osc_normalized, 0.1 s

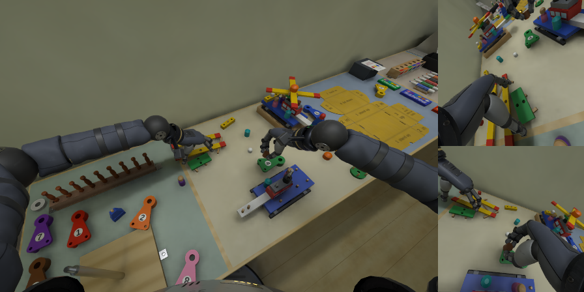R 485 -167 129, -6 23 -97, 96 26 0, 13, tips 15 33 124, 24 62 125, 6 60 125, -10 42 60, -21 40 54. L 530 82 58, 0 -1 -100, -55 84 0, 96, tips 15 12 123, 24 -106 124, 6 -106 126, -10 -40 66, -21 -39 59. Base. Head 0 52. Camera 127 -1 622, 62 0 -78, 0 -100 0

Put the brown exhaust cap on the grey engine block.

[-0.067, -0.018, 0.045, -0.008, 0.012, 0.164, 1.00, 0.000, 0.000, 0.000, 0.000, 0.000, 0.000, 0.000, 0.000, 0.000, 0.000, 0.000, 0.000, 0.001, 0.006, -0.006, 0.007, 0.000, -0.016, 0.000, 0.000, 0.000, -0.99, 0.000, 0.000, 0.000, 0.000, 0.000, 0.000, 0.000, 0.000, 0.000, 0.000, 0.000, 0.000, 0.000, 0.000, 0.000, 0.000, 0.000, 0.000, 0.000, 0.000]
